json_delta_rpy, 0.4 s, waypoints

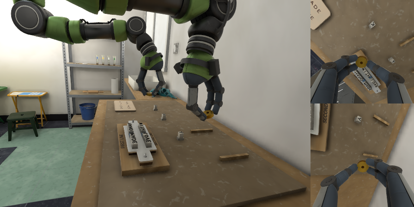R 617 -146 964, 38 6 -92, 86 35 38, 18, tips 0 -19 145, 12 17 146, -12 17 146. L 530 116 959, 0 0 -100, 77 -64 0, 19, tips 0 18 144, 12 -19 146, -12 -17 146. Base. Camera 379 -472 1080, 28 92 -27, 96 -27 7

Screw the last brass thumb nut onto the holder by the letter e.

{"right": {"position": {"x": -99.3, "y": 15.2, "z": -60.2}, "rotation": {"roll": 4.8, "pitch": 14.5, "yaw": -41.2}, "grip": 0.02, "thumb": {"thumb_x": 0.0, "thumb_y": 8.0, "thumb_z": -3.0}, "index": {"index_x": 0.0, "index_y": -4.1, "index_z": -1.4}, "middle": {"middle_x": 0.0, "middle_y": -5.0, "middle_z": -1.0}}, "left": {"position": {"x": -64.0, "y": -24.7, "z": -66.1}, "rotation": {"roll": 0.1, "pitch": 0.0, "yaw": 4.7}, "grip": 0.03, "thumb": {"thumb_x": 0.0, "thumb_y": -5.6, "thumb_z": -1.8}, "index": {"index_x": 0.0, "index_y": 7.4, "index_z": -2.5}, "middle": {"middle_x": 0.0, "middle_y": 3.6, "middle_z": -1.0}}}
